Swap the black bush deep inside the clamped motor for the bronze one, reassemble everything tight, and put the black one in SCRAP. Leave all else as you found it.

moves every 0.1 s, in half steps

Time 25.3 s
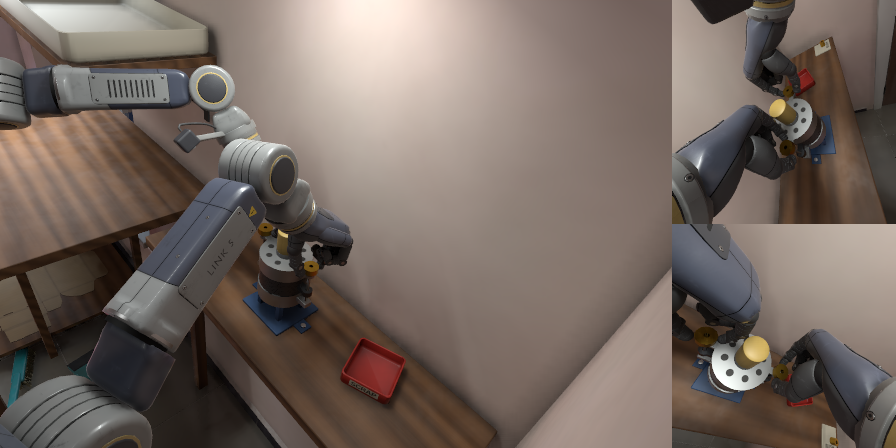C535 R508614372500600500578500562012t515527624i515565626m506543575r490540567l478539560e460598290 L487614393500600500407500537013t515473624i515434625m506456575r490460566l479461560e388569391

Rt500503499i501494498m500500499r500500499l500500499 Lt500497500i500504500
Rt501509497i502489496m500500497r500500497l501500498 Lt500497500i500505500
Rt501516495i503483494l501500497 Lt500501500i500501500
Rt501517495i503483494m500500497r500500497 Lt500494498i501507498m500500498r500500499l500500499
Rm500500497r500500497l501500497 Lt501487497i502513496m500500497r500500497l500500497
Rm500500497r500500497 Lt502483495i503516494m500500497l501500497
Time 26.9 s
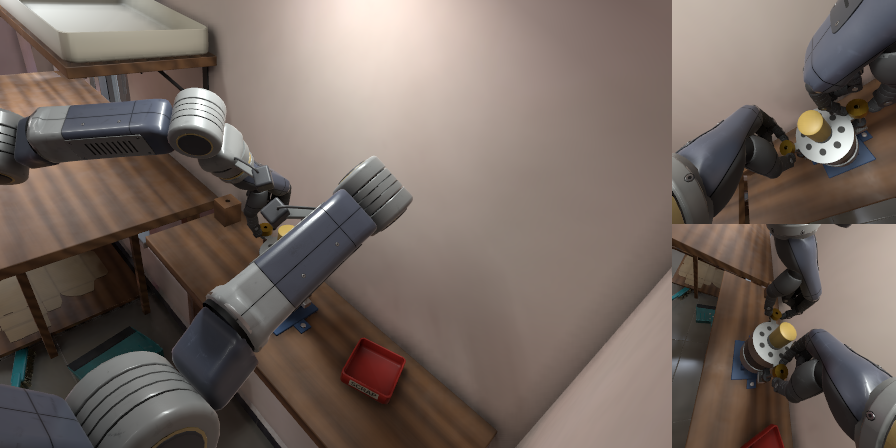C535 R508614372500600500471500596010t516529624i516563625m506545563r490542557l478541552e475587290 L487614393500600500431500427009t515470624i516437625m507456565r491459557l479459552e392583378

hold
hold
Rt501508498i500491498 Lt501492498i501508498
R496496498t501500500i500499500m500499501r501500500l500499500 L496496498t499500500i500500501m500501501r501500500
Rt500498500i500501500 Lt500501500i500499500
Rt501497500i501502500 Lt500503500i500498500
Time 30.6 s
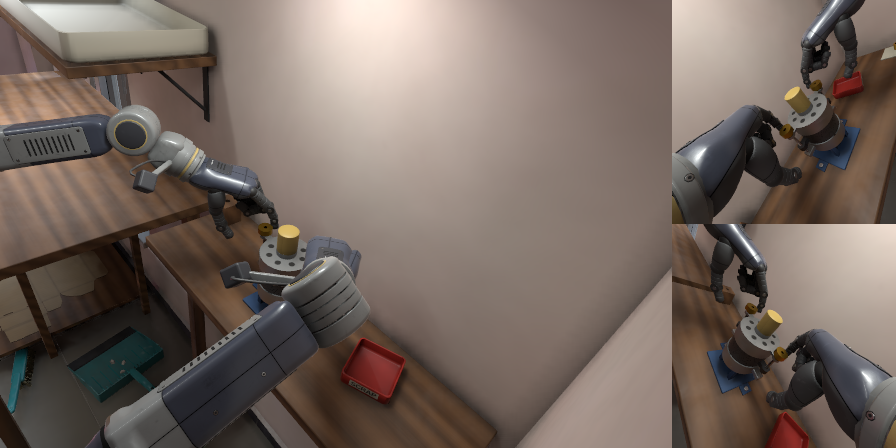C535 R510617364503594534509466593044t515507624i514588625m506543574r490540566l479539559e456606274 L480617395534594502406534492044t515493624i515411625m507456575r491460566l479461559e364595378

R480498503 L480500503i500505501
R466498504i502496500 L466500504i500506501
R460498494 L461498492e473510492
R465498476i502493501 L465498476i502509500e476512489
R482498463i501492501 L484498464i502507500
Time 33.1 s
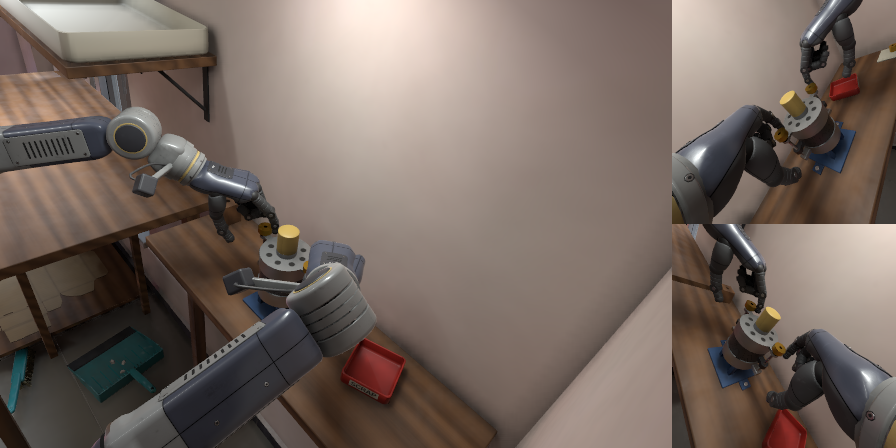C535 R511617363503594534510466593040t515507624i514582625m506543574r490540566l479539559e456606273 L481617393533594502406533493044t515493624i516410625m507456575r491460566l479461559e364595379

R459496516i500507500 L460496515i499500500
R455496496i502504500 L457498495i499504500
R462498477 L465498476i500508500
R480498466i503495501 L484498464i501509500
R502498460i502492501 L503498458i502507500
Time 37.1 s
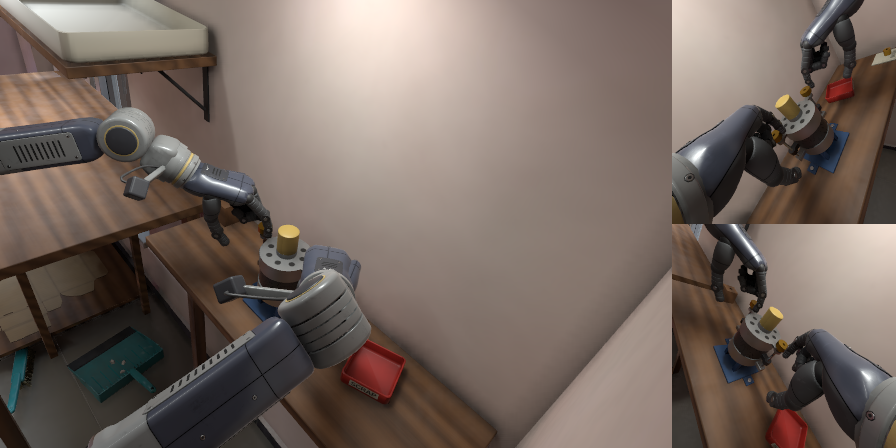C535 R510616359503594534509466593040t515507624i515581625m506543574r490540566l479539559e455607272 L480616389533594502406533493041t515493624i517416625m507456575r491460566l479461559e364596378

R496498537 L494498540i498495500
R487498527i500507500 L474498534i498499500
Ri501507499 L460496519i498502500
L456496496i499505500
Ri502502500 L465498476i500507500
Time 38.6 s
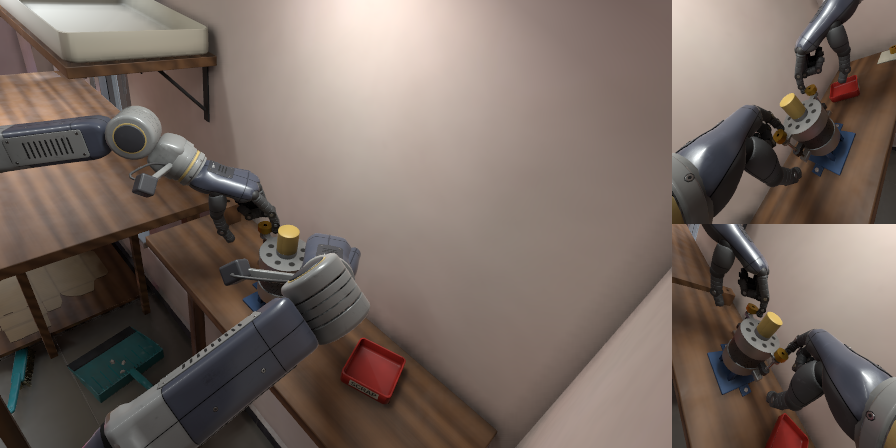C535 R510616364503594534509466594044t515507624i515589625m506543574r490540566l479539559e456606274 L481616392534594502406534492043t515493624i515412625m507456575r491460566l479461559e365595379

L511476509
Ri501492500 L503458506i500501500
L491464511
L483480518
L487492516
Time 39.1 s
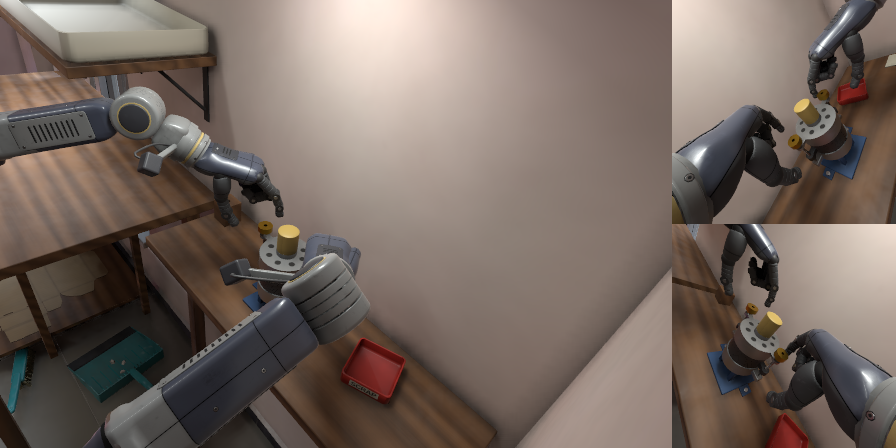C535 R510616365503594534509466593043t515507624i515588625m506543574r490540566l479539559e456606274 L482609396534594502406534492043t515493624i515413625m507456575r491460566l479461559e366592382

Ri501492500
hold
hold
Ri501492501 L497498496
hold
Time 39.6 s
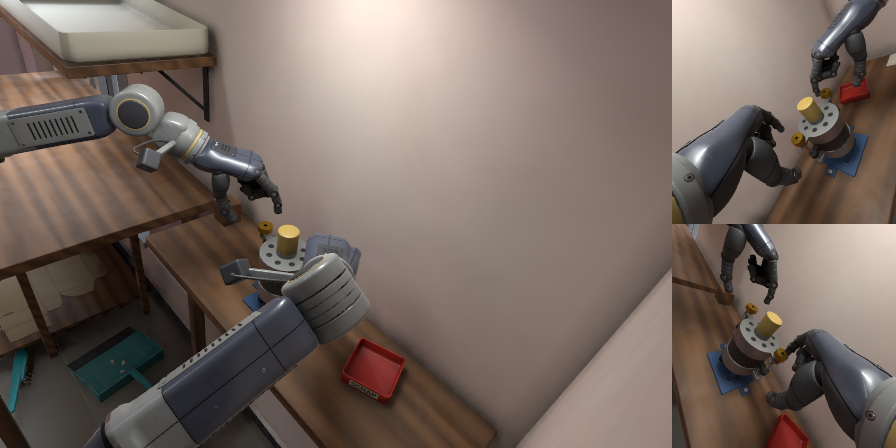C535 R510616365503594534509466593043t515507624i515587625m506543574r490540566l479539559e456606274 L481609396534594502406534492043t515493624i515413625m507456575r491460566l479461559e366592382

R495498497i501491501
R482500499
R470500501i501491500
R462502490
R461502476
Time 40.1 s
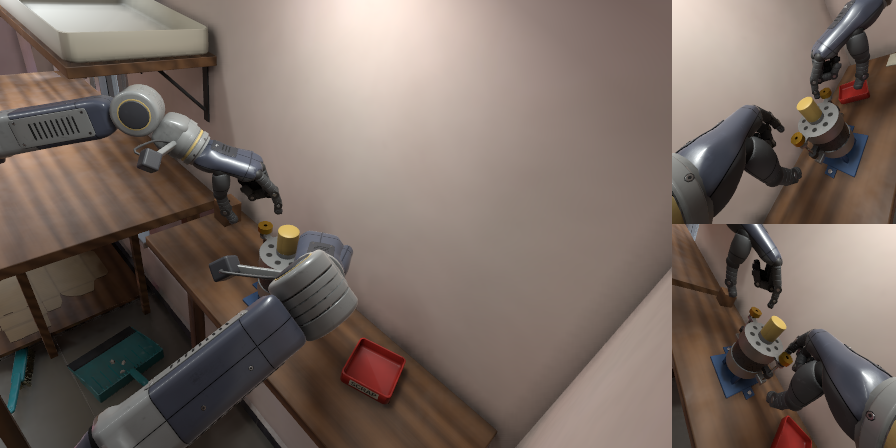C535 R506616365503594534510466593045t515507624i514590625m506543574r490540566l479539559e454607273 L481609397534594502406534492043t515493624i515413625m507456575r491460566l479461559e366592382

R480500462i502487500
R503498458i501489499
R522498469i500497499
R531500485i499506500
R531500506i499508500
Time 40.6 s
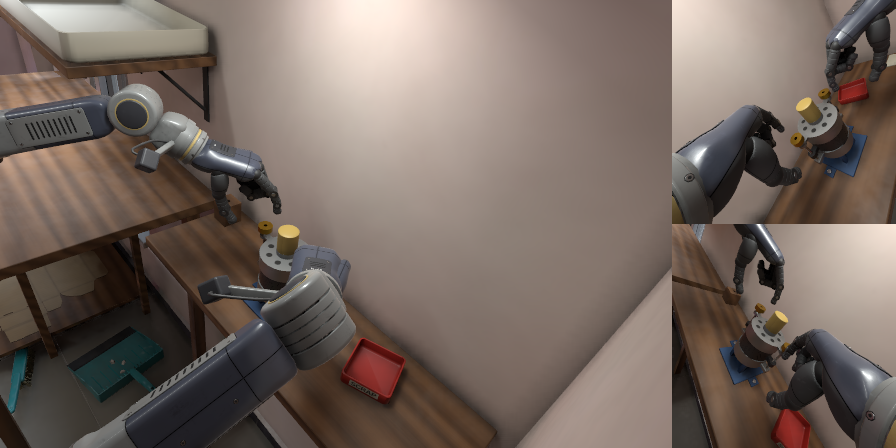C535 R507616357503594534509466593039t515507624i516580625m506543574r490540566l479539559e452608270 L481609396534594502406534492043t515493624i515413625m507456575r491460566l479461559e366592382

R522498521i499506500
R508496532
R492498535i499507500
R475498529i500509500
R460498519i501509500
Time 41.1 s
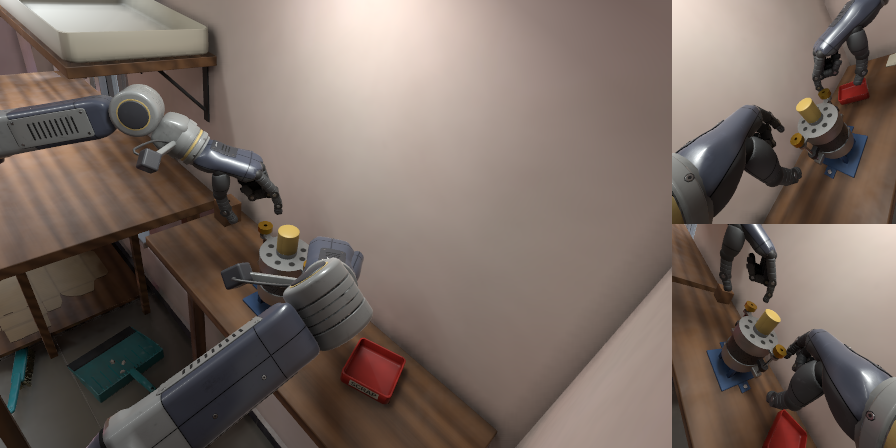C535 R510616363503594534510466593042t515507624i513585625m506543574r490540566l479539559e456606274 L482609396534594502406534492043t515493624i515413625m507456575r491460566l479461559e366592382

R454498500i503506500
R461498479i504500501
R478498465i503496501
R501498462i501493501
R521500470i500493501
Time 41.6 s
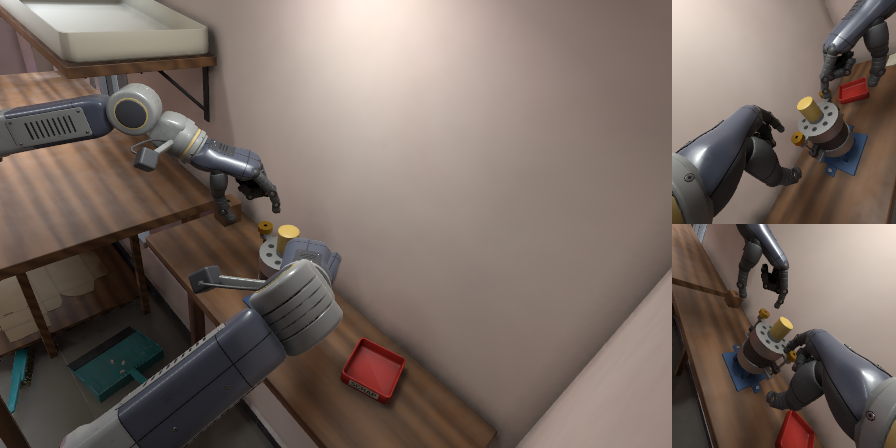C535 R503616359503594534509466594045t515507624i518591625m506543574r490540566l479539559e451609270 L481609396534594502406534492043t515493624i515413625m507456575r491460566l479461559e366592382

R534500484i499494501
R540500502i498494500
R540502515i496498500
R523502517i497502499
R506500510i497507500
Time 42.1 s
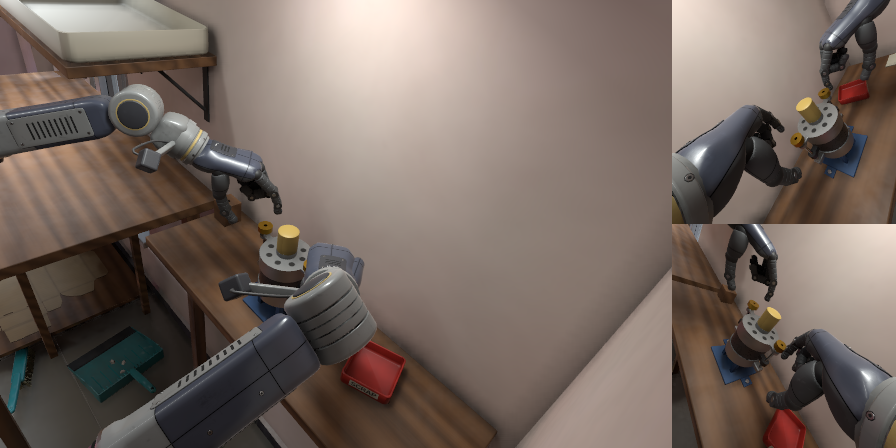C535 R511616359503594534509466593040t515507624i517581626m506543574r490540566l479539559e456606272 L481609396534594502406534492043t515493624i515413625m507456575r491460566l479461559e366592382

R504498509i497505499
R510494510i498504499
R511476509
R505458507i501501500
R494466515
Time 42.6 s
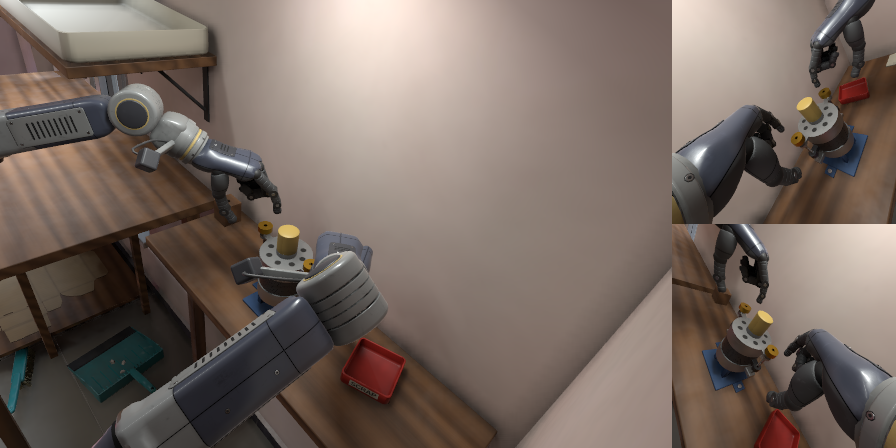C535 R513612362503594534509466594043t515507624i514587625m506543574r490540566l479539559e459604275 L481609396534594502406534492043t515493624i515413625m507456575r491460566l479461559e366592382

R483480523
R486492517
hold
hold
L499498497
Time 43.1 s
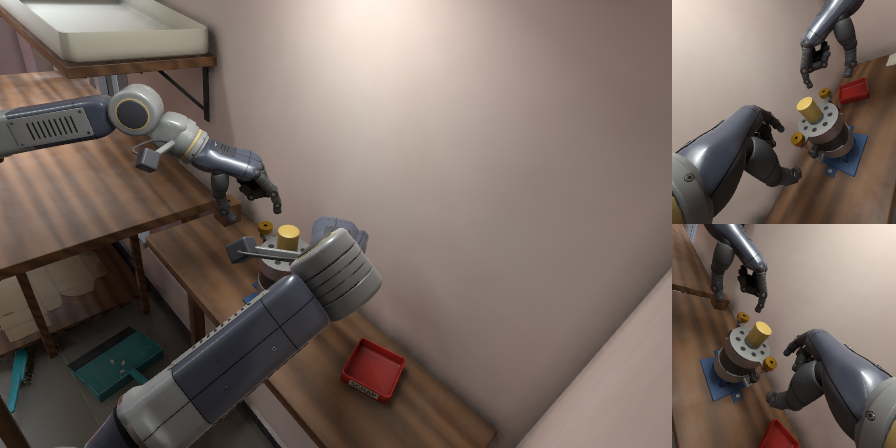C535 R511609366503594534509466594043t515507624i515587625m506543574r490540566l479539559e460603277 L481609396534594502406534492043t515493624i515413625m507456575r491460566l479461559e366592382

R499498497500502500500t500505500i500495500 L499498497500502500500t499495500i500504500
R497498501496514503500t500513500i500487500 L505498496502514508500t499488500i500512500
R493498505490526506500i500487500 L510498494503526515500t500488500i500512500
R492498507489532508500t500504500i500495500r500500499 L511498492504532518500t501497500i501504500
R493498508490534506500t501519496i502482496m500500498r500501498l500500498 L512496491504534518500t501481497i502518496m500500498r499499498l500500499
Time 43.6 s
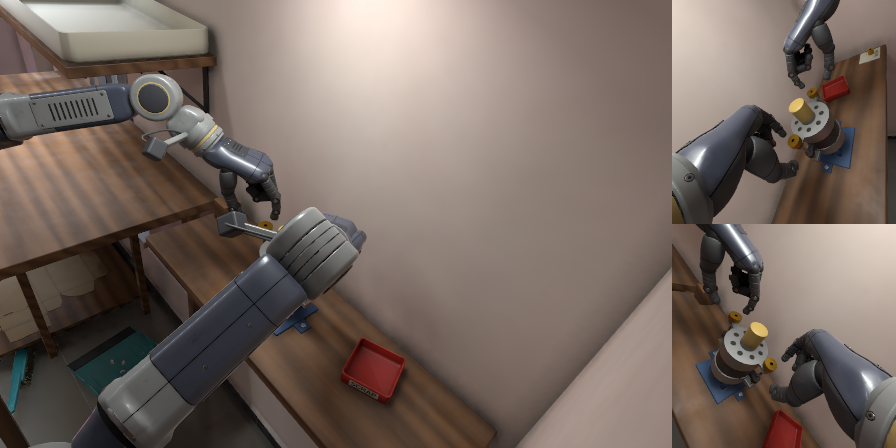C535 R511609367505596527528473592025t515518624i515574625m506543574r490540566l479539559e458604278 L483609395523597499403523512027t515482624i515425625m507456574r491460566l479461559e371585387

R494498506490534506500t500501500i500498500m500501500r499500500l500499500 L512496491506534519500t500498500i500503500m499500500r499500500l500500501
R494498506490534506500m500500501l500500501 L512496491506534519500t499499501r500500501e551446519
R496496507490534506500t499494502m500500501r500500501l500500501 L512496491504534518500t500506501m500500501
R496496507490532506500 L512498491504534518500
R494498506489532508500 L510502490505530516500
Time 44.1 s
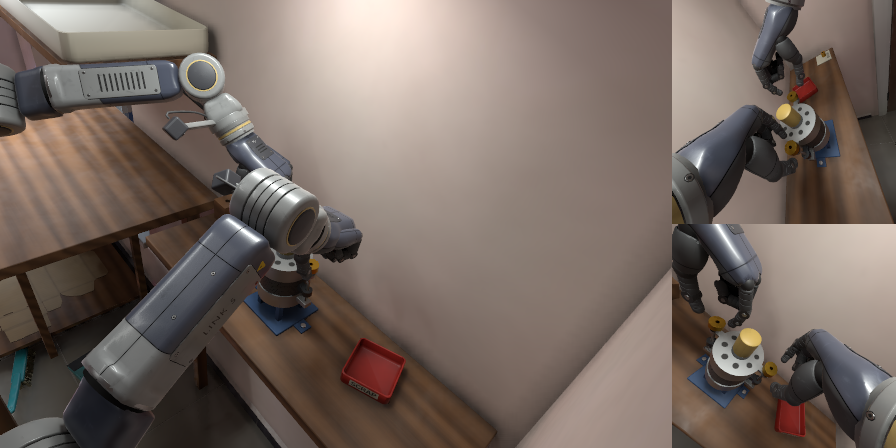C535 R510609369506599516557484581022t515521624i515572625m506544574r490540566l479539560e456603282 L486609393505600499410506543022t515479624i515428625m506456574r490460566l478461560e385572390

R494500506489532508500 L509506491504524514500
R494496506488534505500 L503514495502514508500
R494496506488534505500 L499520497
R494496506490532506500 L496516498
R494500506490532506500
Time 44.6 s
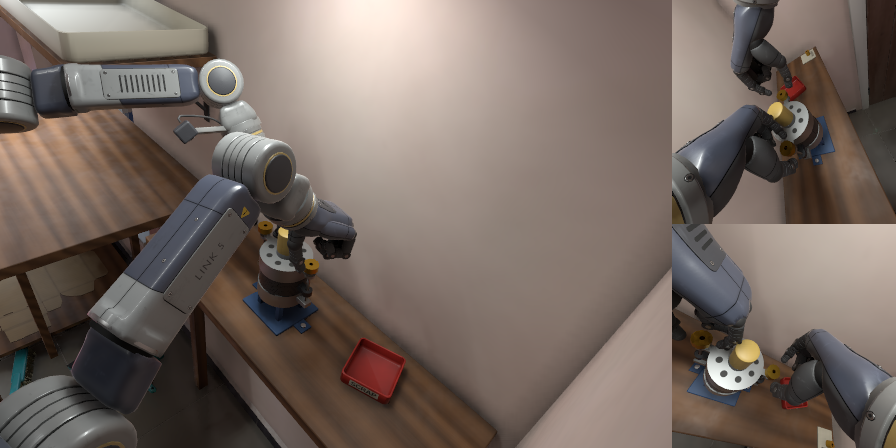C535 R509609370503600506578494563022t515521625i515572625m506544574r490540566l479539560e457599290 L487613393500600500414500551022t515479624i515428625m506456574r490460566l478461560e392569389

R497504505490528506500 L499500497
R498508504493522505500 L499500497
R497516501496512503500
R498522499
R499516497
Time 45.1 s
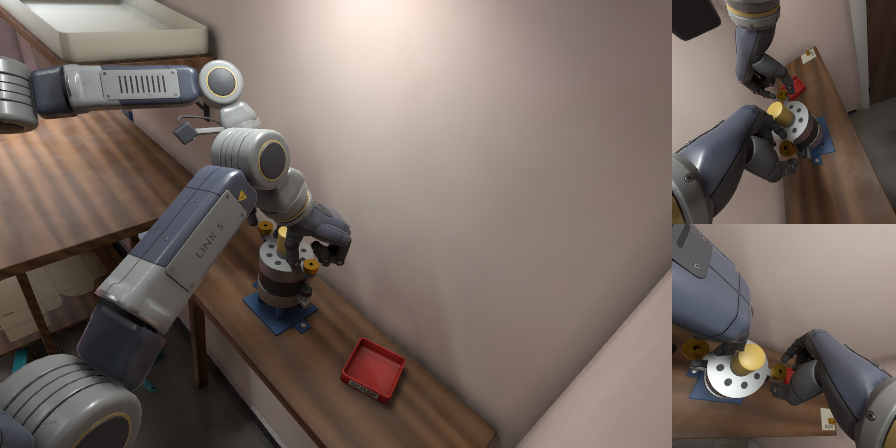C535 R508613371500600500587500549022t515521625i515572625m506544574r490540566l479539560e456597294 L487613393500600500414501550022t515479624i515428625m506456574r490460566l478461560e392569389

hold
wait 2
R498498499t500506500i500496500 Lt500495500i500505500
R497498501 L500498500
R497498501t500506500i500496500 Li500505500
Rt500505500i500496500 L498498499t500496500i500505500
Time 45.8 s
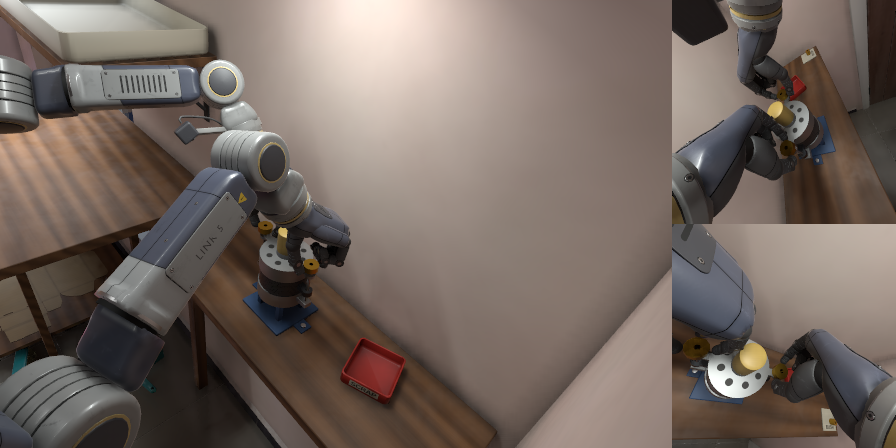C535 R508613371500600500587500549014t515527625i515569625m506543574r490540566l479539560e456597294 L487613393500600500414500550015t515475624i515433626m506456574r490460566l478461560e392569388

Rt500505500i500496500 Li500505500
R498498499t500500499i500496500 Lt500497500i500505500
Rt500499499i500496500 Lt500499500i500503499
R498498499500494500500t500504499i500498499 L498500499500494500500t500493499i501508498m500500498r500500498l500500498
R498500499500462500500t501510498i501494498m500500499r500500498l500500499 L498500499500462500500t501488497i502512496m500500497r500500497
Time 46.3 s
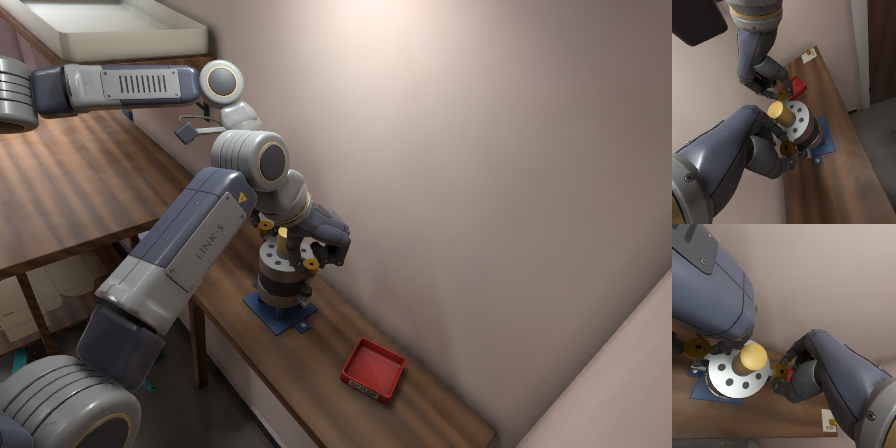C535 R508613372500600500586500551011t515528624i515565625m506543574r490540566l479539560e456597294 L487613393500600500413500549011t515473624i515436625m506456574r490460566l478461560e392569389

R498500499500426500500t501516497i501490497m500500497r500500497l500500497 L496500498500426500500t501486496i502513496m500500497l501500497e462544498
R498498499502408501500t502516496i501488497l501500497 L497498496500408500500t500485496i502515496m500500497r500500497e474566472
R498498499502404501500m500500497r500500497 L498498499500404500500m500500497r500500497l501499498e493560462
R498498499500402500500i502488496m500500497r500500497l501501498 L500498500500402500500t501487496m500500497r500500497l501500498
R498498499500400500500m500500497r500500497l500500498 L500498500500400500500m500500497r500500497l500500498
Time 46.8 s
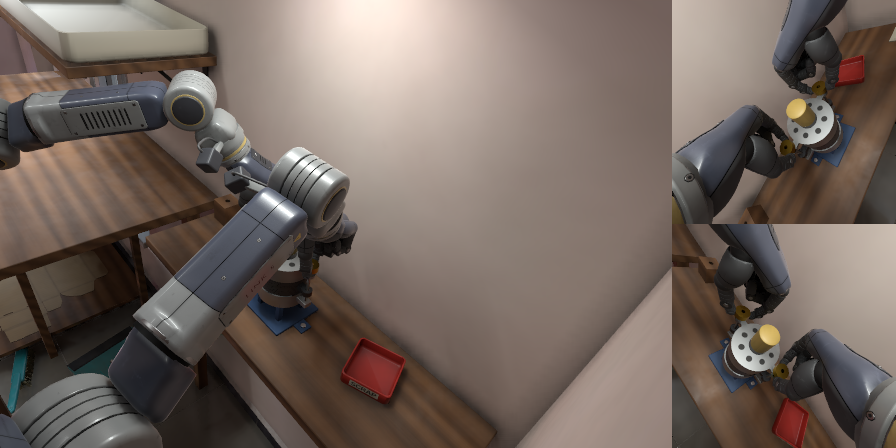C535 R508613371500600499532501595008t514530624i515564625m507544571r490540562l479539556e464595290 L487613393500600500402500480009t515471624i515437626m507456569r490460561l479460556e386582383

R498498499502398501500m500500497r500500497l500500498 L498498499502400501500
R496496498502398501500m500500497r500500497l500500498 L498498499502398501500m500500497r500499497l500500498
R496492498502420501500 L498494499500418500500
R496486500502460501500m500500497r500501498l500501498 L496488498500458500500m500500497l500499498
R496488500 L496488498t501485496m500500497r499499499l500499498
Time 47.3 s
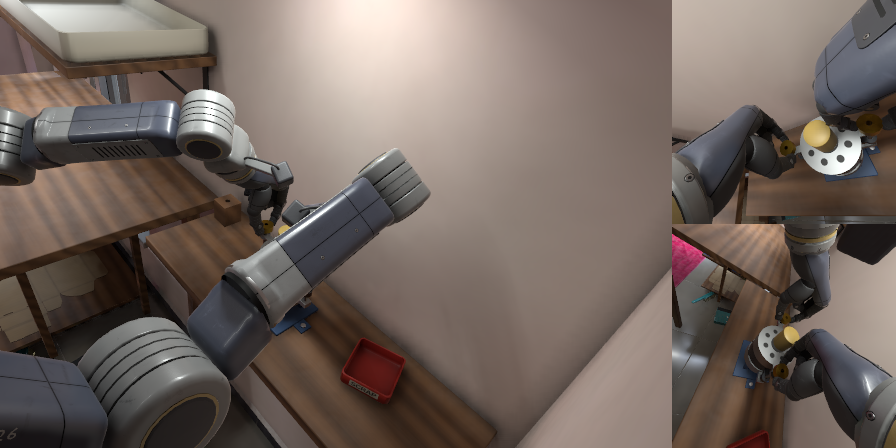C535 R508612372500600500451500587008t515530624i515564625m507544566r491540558l479540553e476582295 L487612393501600500449500414010t516472624i515438626m507456565r491459558l479460553e396581376

hold
R496496498m500501498r499501499l500501499
Lm500499499r500499499l500499499
L498498499
R502494496501502498500r500501499 L492490498
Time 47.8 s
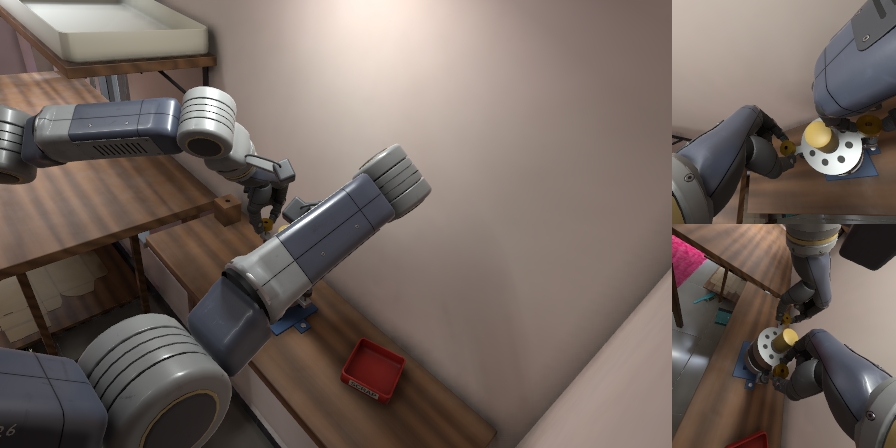C535 R508611372500600500451500587009t515531624i515564625m507545563r490541557l478541551e476582295 L487611393500600500449500414010t516472624i515438626m507455562r490458556l478458551e397581376

R509484496501508498500 L481478497
R516488491500518500500 L471478495500508500500e480502516
R524504490500528500500 L467492493500524500500
R526524489500534500500 L461510492502534501500
R526536489500538500500 L456522492500536500500
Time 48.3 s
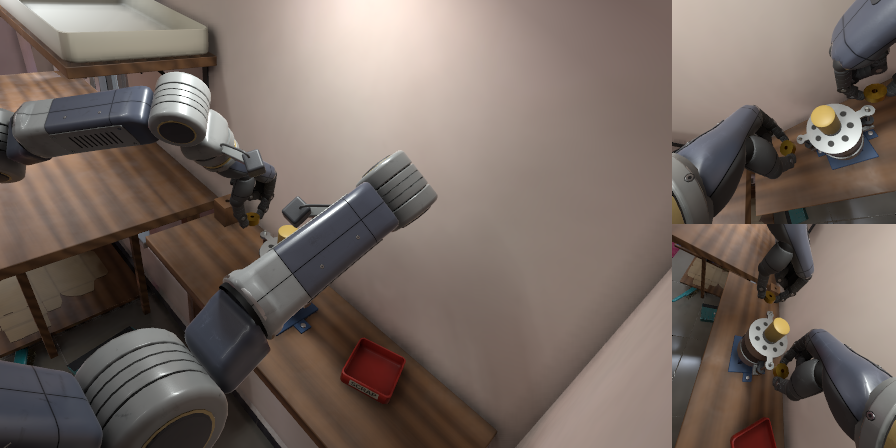C535 R513612370500600500469500595009t515531624i515564625m507545563r490542556l478542551e475585293 L480609392500600501437501422010t516472624i515438626m507455562r490458556l478458551e389584380

R525548488500536500500 L455530491500536500500
R522558489501532498500 L459538491500534500500
R521574491501522498500 L464554494500528500500
R517592494500510500500 L469574494499518502500
R510596494 L473586494499508502500e456532476
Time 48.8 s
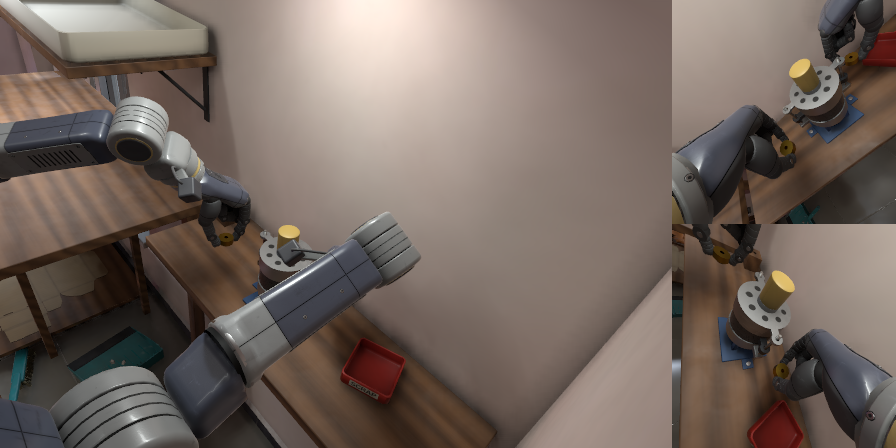C535 R520631368499600500493500600009t515531624i515564625m507545563r490542556l478542551e471591288 L470622390500600500418500442010t516472624i515438626m507455562r490458556l478458551e373595377

R504584497 L481594497500502500500e464528474
R501564498 L489586496
R498544499 L492572498
R496524498 L494554499
L496540498
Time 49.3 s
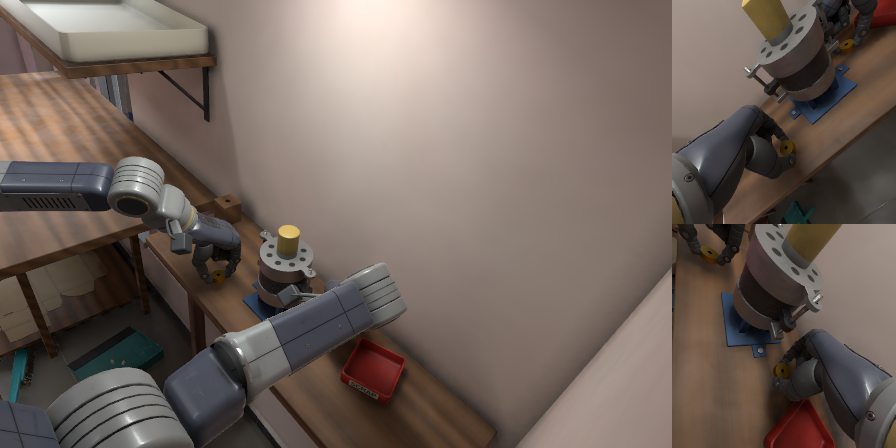C535 R520647367500600500492500600009t515531624i515564625m507545563r490542556l478542551e470592288 L467644390500600500418500443010t516472624i515438626m507455562r490458556l478458551e367601370

R499500497 L498524499
L499510497
hold
R498498499
hold
Rt500507498i501493498 Lt500493499i501507498
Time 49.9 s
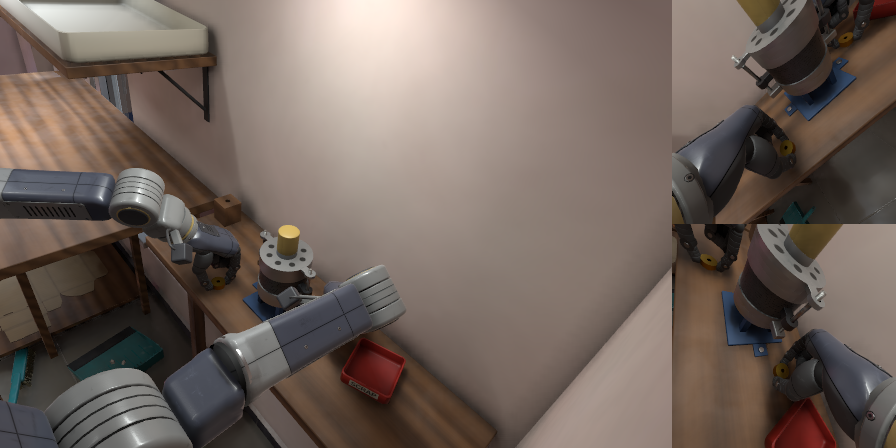C535 R520647367500600500492500600009t515531624i515565625m507545563r490542556l478542551e470592288 L467647390500600500418500443010t516472624i515438626m507455562r490458556l478458551e366602369

R498496499t501500500i500499500 L498498499t500499500i500500501
Rt500498500i500501500 Lt500501500i500498500
Rt500497500i500503500 Lt500502500i500497500
Rt500497500i500504500 Lt500504499i500497499
Rt500491500i500508500m500499503r500499502l500499501 Lt500508499i500490499m500500502r500501502l500501501
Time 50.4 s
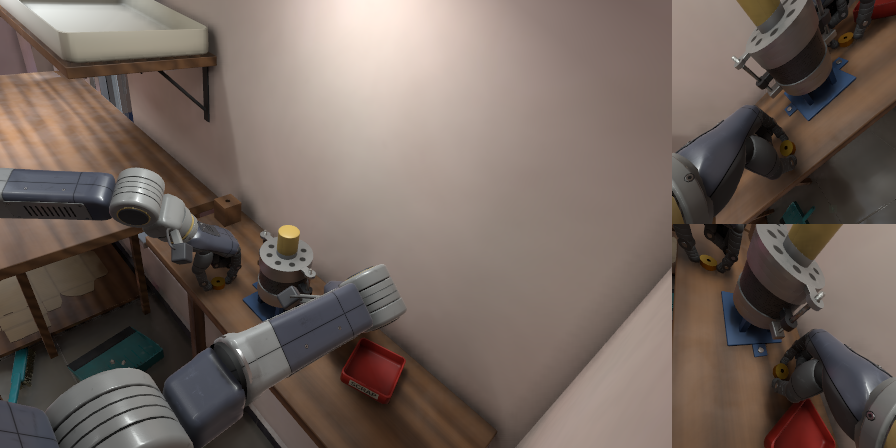C535 R520647367500600500492500600014t515527624i515568625m507545563r490542556l478542551e470592288 L467647390500600500418500443015t515475624i515434626m507455562r490458556l478458551e366602369

R497484496i500506500m500499506r500497503l500499504 L498484499t500510500i500487499m500501507r500503503l501503503
R499462490m500500506r500499506l500499503 L498458499t500507501i500490500m500502508r500501506l500501504
R503448479500504500500m500500506r500500504l501499505 L499430497i500496500m500501508r500500504l500501503
R508446461500514500500m500500505r500499503l501499504 L502410496m499500505r500501503l500499504e517476532
R513446443500522500500m499500504r500500502l501499504 L505398498r500500502l501501504e523468540
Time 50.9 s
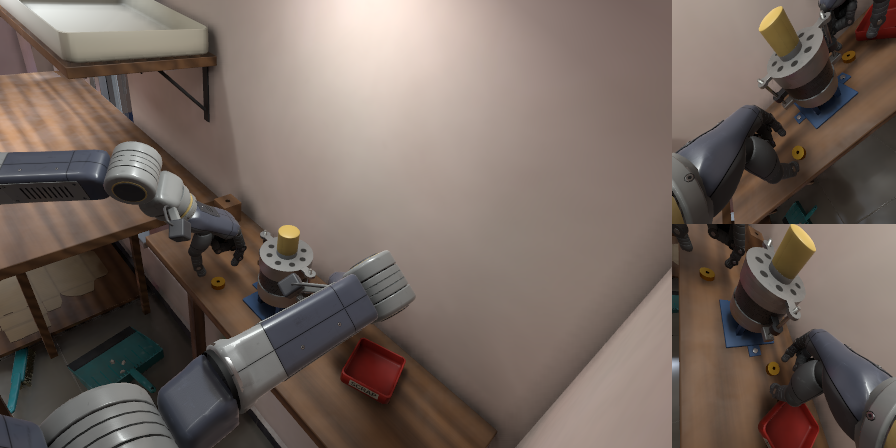C535 R521637363500600500497500600024t515519624i515574625m507544572r490540562l479540557e469595285 L467634390500600500418500443029t515484625i515423625m507457572r490460562l478460556e368599373

R517444427500526500500r500500502l500500502 L509396496m500500502r500500502l501501504e533462539
R520440422500528500500r500500502 L517396494r500500502e542456537
R519440419499528502500m500500501r500500502l500500501 L525396491m500500501r500500502
R519440419497526501500 L539404487500496500500r500500502
R520442422498526499500 L557418483500488500500
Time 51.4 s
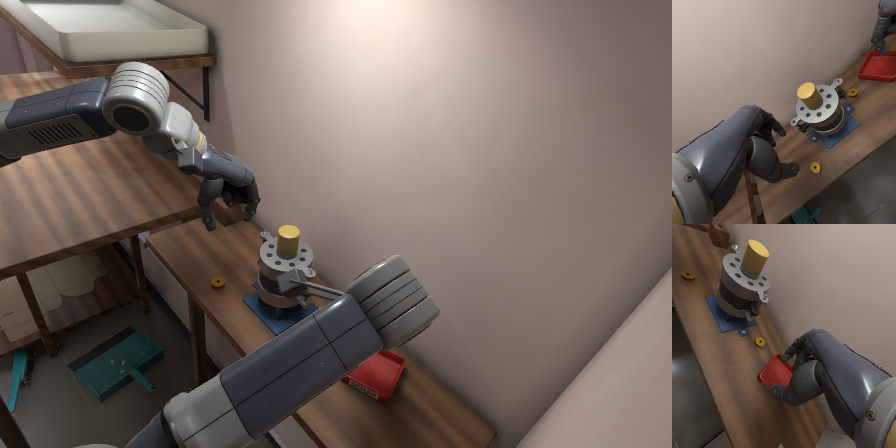C535 R527622342500600500522500597025t515519624i515574625m506544574r490540565l479539560e466600276 L474606388500600501418500442029t515484625i515423625m506457574r490460565l479461560e380587382

R517448432500524500500 L575442480500482500500
R515460444499520502500r500500501 L588470473500482500500
R509472464499512502500 L584492476500486500500
R502486483 L568502480501488498500e559462475
L541506488501492498500
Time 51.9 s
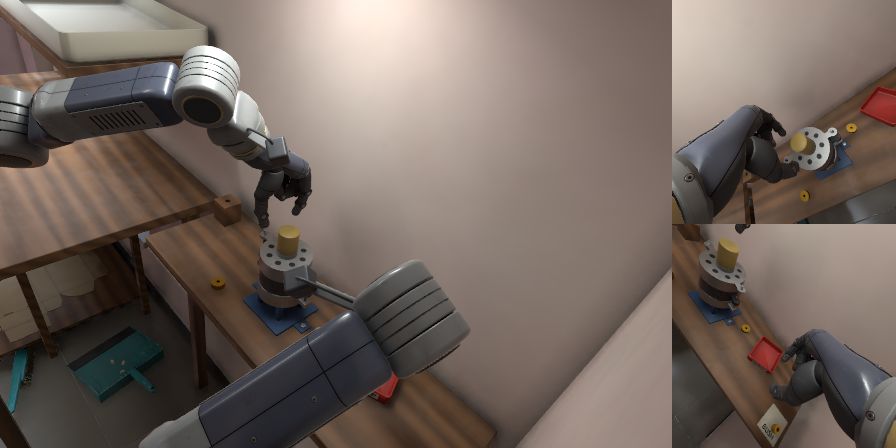C535 R531613330500600501537500593025t515519624i515574625m506544574r490540566l479539560e466601273 L495599382499600500428500431029t515484625i515423625m506457574r490460566l479461560e402574377

R496498503498500499500 L515504497
hold
hold
L496498500
hold
